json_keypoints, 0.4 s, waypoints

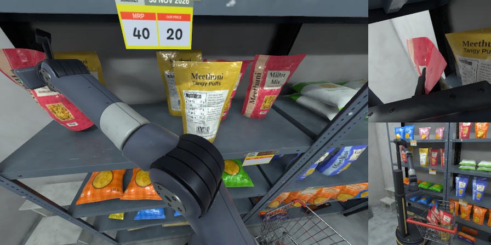R 305 714 1502, 27 96 -11, 96 -28 0, 2. Base. Head 13 38. Camera 25 177 1615, 77 18 -61, 23 -97 0
{"arm": {"points": [272.3, 599.3, 1515.3, 294.5, 717.0, 1502.4, 316.0, 710.8, 1502.5]}, "base": [0.0, 0.0, 0.000], "head": [0.235, 0.657]}

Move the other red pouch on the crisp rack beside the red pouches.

{"arm": {"points": [157.3, 515.1, 1515.7, 174.5, 633.6, 1503.3, 194.0, 629.1, 1503.4]}, "base": [0.2, -0.2, 0.000], "head": [0.232, 0.657]}
